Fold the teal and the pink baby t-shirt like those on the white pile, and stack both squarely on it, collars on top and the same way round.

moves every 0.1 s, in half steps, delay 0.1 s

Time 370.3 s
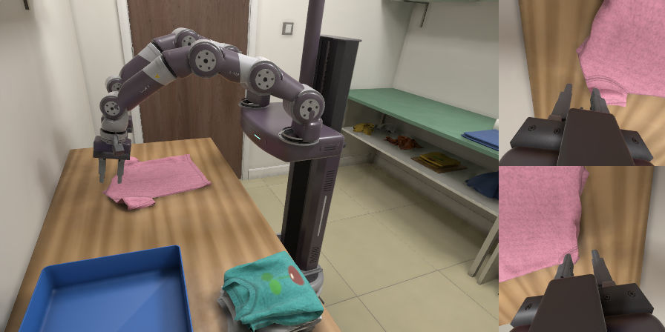C527 R390621494489599494406488468037e449528526 L405620444483598495593518532037e475531459

R530488512501492498500 L541488515502492494500
R537490515502494496500 L551488519502492494500
R544490520502494496500 L560488523502494494500
R549490523501492498500 L565492525502494494500
R556490526503492499500 L573492528504492495500
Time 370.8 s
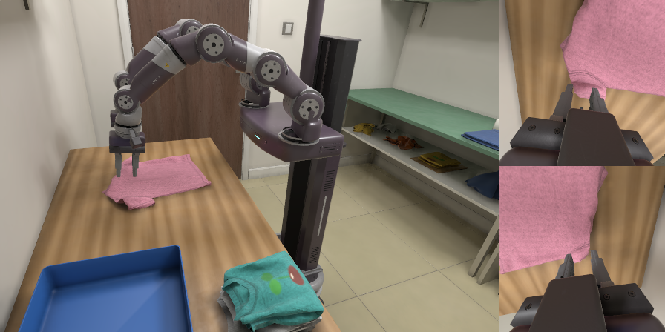C527 R398618498492599494408490462034e454520528 L417617448487599497591513539034e481520461

R562494528503492497500 L580494531504492495500
R566496530502492496500 L586496534503494493500
R566496530502494496500 L584496533503494493500
R542496520 L554498520
R515498506 L520498508
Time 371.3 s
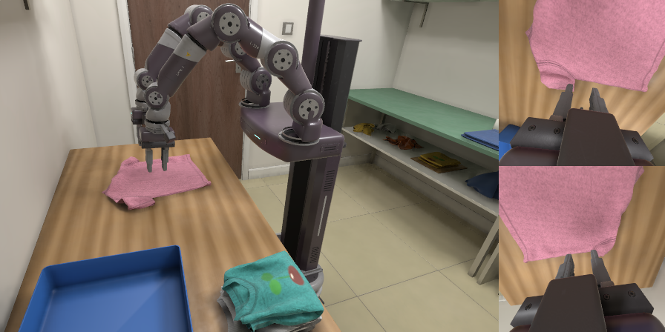C527 R415616505493600495411492455034e462509532 L438616457492600499589508545034e491509465

L502500501
hold
hold
hold
B496500500
